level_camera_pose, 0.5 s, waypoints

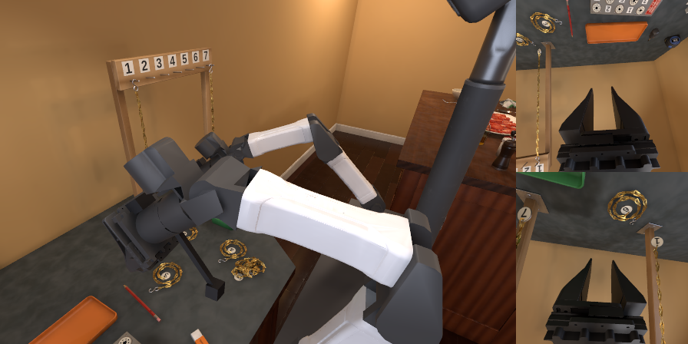R -187 568 824, -71 66 24, -33 -1 -94, 35. L -188 386 355, -73 63 26, -37 -4 -93, 32. Camera 1497, 2 50 87, 100 -4 0
R453642456429566524467499406035 L453596339427563526463496407032

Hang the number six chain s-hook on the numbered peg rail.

R449667453439577517473500404035
